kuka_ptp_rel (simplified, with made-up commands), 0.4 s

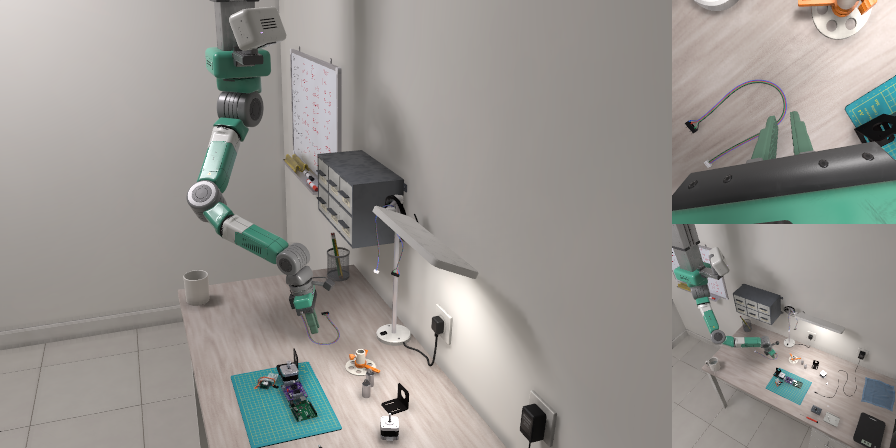R joints 44 50 -97 77 -121 63 -29, 512 80 56, 10 23 -97, 92 -40 0, 19. Torso joints 286. Base. Camera 2054 -397 1008, -88 31 -36, 33 94 0

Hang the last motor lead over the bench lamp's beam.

PTP_REL {A1 -12.07, A2 0.89, A3 1.52, A4 -11.77, A5 -0.10, A6 1.19, A7 1.78}
